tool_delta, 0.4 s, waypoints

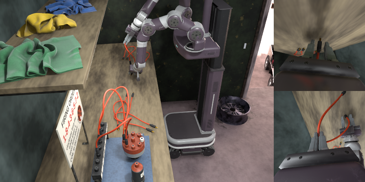R -126 726 1624, -58 82 -2, 82 58 -4, 6. L -94 978 1604, -31 70 64, -94 -30 -12, 34. Base. Camera 1831, -3 58 81, 100 6 0

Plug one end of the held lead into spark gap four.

R500500500501501500494 L500499503500500500466 B500500500
